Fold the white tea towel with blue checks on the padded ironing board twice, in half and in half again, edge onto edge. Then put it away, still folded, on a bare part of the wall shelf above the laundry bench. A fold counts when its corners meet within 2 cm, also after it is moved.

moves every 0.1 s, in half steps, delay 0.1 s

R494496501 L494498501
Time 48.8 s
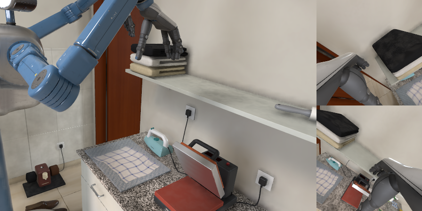C521 R499537486500600500579500562136t521485675i530648677m506649678r482650673l460647646e421559419 L444525635500600500421500439136t521515675i530352677m506351678r482350673l460353646e344501694

Li499500500m500502500
Li497500500m500527498r500515502l500503502
R496498500 Li494500500m501563479r501559491l502531509
Li493500499m502578446r502584458l509576494
Lm503557439r503572424l511587455
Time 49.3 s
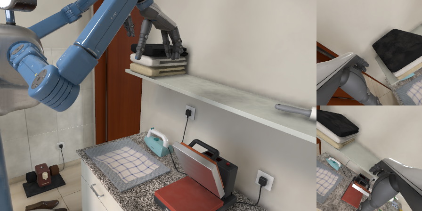C521 R499537486500600500579500562136t521485675i530648677m506649678r482650673l460647646e422559420 L444525635500600500421500439128t521515675i527352677m506382674r482372674l460361650e343501694

Lm502524455r501534433l506556432
Lm501505482r501507464l502517451
Lm500502491r501500491l501500480
Lm500500494r501500497l501498494
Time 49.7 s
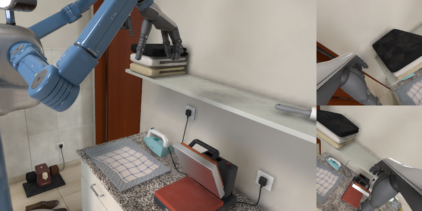C521 R499537486500600500579500562136t521485675i530648677m506649678r482650673l460647646e421559419 L444525635500600500421500439097t521516675i522357678m509438612r485443597l469446592e344501694

Ri499500500m500497500
Ri497500500m500473498r500485502l500497502 Ll500499496
Ri494500500m501437479r501441491l502469509
Ri493500499m502423446r502416458l509424494
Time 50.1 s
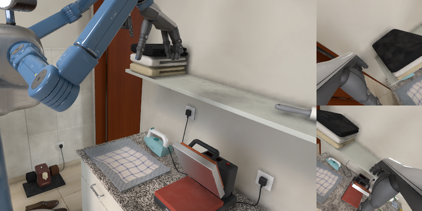C521 R499537486500600500579500562135t521485675i528648677m506632677r482641674l460645647e421559419 L444525635500600500421500439097t521516675i522357678m509438606r486443594l470445585e344501694

Rm503443439r503428424l511413455
Rm502476455r501466433l506444432
Rm501495482r501493464l502483451
Rm500498491r501500491l501500480
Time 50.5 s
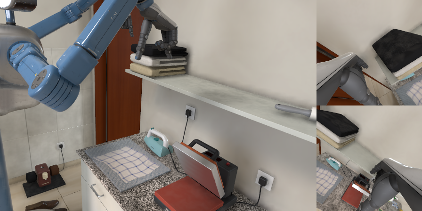C521 R499537486500600500579500561097t521484675i522643678m508563616r485557604l470553609e421559419 L444525635500600500421500439097t521516675i522357678m509438606r486443594l469445585e344501694

Rm500500494r501500497l501502494 Lt500498501i500496499
Rr501501498l501502495 L492508495e502496496
R494500502t500501501i500504499 L483524483t500499500i499499500e492484495
R492504503t500501500l500500498 L471542470500498500500t500498501i500503501e494486497
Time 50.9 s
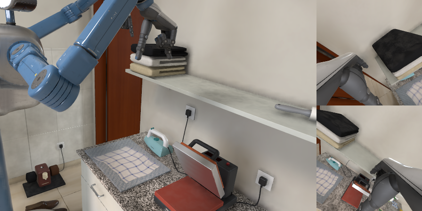C521 R499537486500600500579500562097t521484675i522643678m509562606r486557594l470556586e421559419 L443527634500600500421500439097t522514676i522353677m509438606r486443594l469445585e342499694

R492506503i499501500 L462556459t500496501i500501500e504502500
R491524509t500503501 L456572454500498500500t500490502i500505501m500500498r500499498l501499498
R488552519500498500500t500504501i499500500e485532491 L456584450500498500500t500498500i499500500m500500499r500499500l501500500e507502493
R484578523t500506501i500498500 L458592453t500497500i500501499e503492490
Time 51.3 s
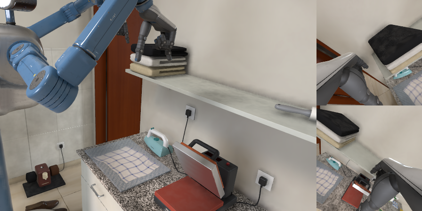C521 R498539487500600500579500561096t521486675i521645677m509562606r486557594l470555585e420561419 L437538627501600500422501438089t522509677i522360679m509438606r486443593l470445584e342500695

R482590524500498500500t500504501i500496501 L462594457498498502500t500497499i500499498m500500501r500500501l500500501
R484600519502496500500t500507502i501491503m500500498r500500499l501500499 L467598465498496502500t499492500i500505499
R485606517t500502500i500497500m500500499r499500500l501500500 L474604472t500496500
R489610511502498500500t500505500i500496500e459558487 L482608481500498502500t500495500i500506500
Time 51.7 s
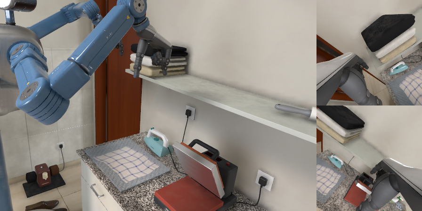C521 R495558491500600499578500563088t522492677i521641678m509562606r486557593l470555584e413570415 L430558618501600500423501436081t522503677i522363678m509438605r486443594l470445585e344501694

R493610507502498500500t500506499i500495499m500500501r500500501 L487610491t500495500i500506500
R494610504502496500500t500509499i500492499 L492610497498498500500t500492500i500508500
R494610502t500506500i500494500 L494610499498496500500t500491500
R494610501t500505500i500495500m500500499r500500499l500500499 L494610501500496500500t500490500i500507500
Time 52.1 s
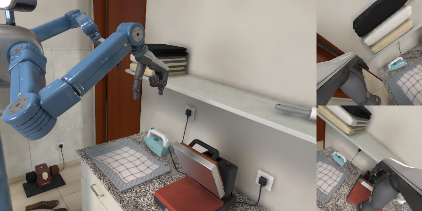C521 R495581493500600500576500565076t522500677i522632678m509562605r486557594l470555585e404582412 L428582615500600500424500435071t521497677i521371678m509438606r486443594l470444585e350511695

R494610499502498498500t500501500i500498500m500499500r499500500l500501500e460556501 L494610501t500490500i500506500
R494612501500496498500t500504500i500495500l500501500 L494610499500498500500t500490500i500508500
R494610504t500506500i500493500m500500501r500500501l500500501 L496610496t500497500
R491610509500498500500t500510500i500491500 L495610492500496498500t500497500i500507500
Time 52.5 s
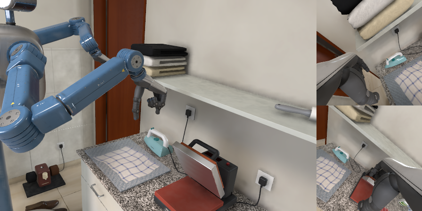C521 R494608493500600499575501567067t522506677i522626678m509561605r485557594l470556585e393594412 L428608615499600500426500433053t522483677i521381678m509438606r486443594l470444585e357526695

R487608513502498500500t500511500i500490500e466526497 L493608489t500497500i500505500
R484606519502498498500t500510500i500489500l501500500e470520499 L492608481t500493500i500508500
R480604526502498498500t500510500i500495500e474518500 L492606475500498500500t500491500i500505500
R475600536502498498500t500509500i500495500e482516502 L491604467t500491500i500505500
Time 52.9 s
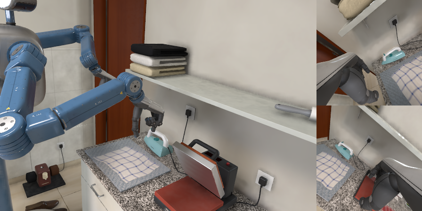C521 R493628496499600500574501568051t522517677i522615678m509562606r486557594l470556585e388598411 L428629612500600500427500432046t522480677i521387678m509438606r486443594l470444585e363536692

R471598543500498498500t500502500i500495500 L491602461502496498500t500497500i500505500
R470596549500498498500t500502500 L490598457t500497500i500505500
R470594551502496498500t500503500i500495500 L490592455500498498500t500496500i500505500
R468590551i500495500 L490588457500498498500i500505500e527592460
